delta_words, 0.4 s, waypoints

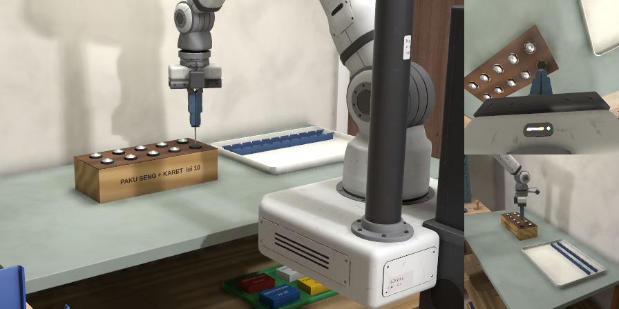R -81 367 1667, 0 100 1, 99 0 16, 0. Base. Camera 506, 0 26 97, 100 0 0

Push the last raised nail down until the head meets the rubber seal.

R down 24 tipnear 1 open 5 B500500500
